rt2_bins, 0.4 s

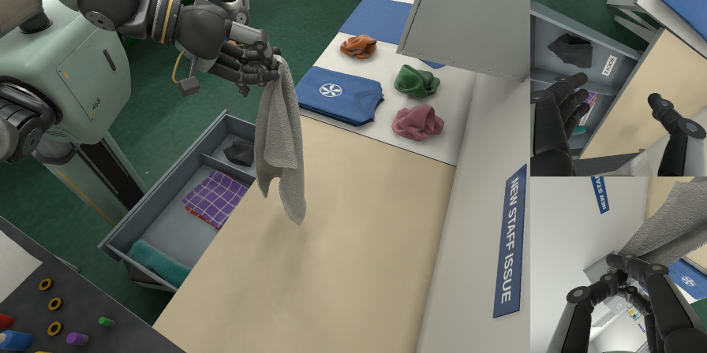R 610 -146 1333, 85 21 -48, -52 24 -82, 0, tips 0 3 140, 23 -6 141, 0 19 150, -23 -4 141. L 482 295 952, 25 -20 -95, 97 5 25, 80, tips 0 49 145, 23 -48 147, 0 -48 147, -23 -48 147. Base. Camera 678 -547 1592, -13 57 -81, 99 17 -4

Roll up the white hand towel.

0 125 143 131 97 122 155 255 128 128 128 128 128 128 128 128 128 128 128 128 128 128 128 128 128 128 93 128 128 128 128 128 128 128 128 128 128 128 128 128 128 128
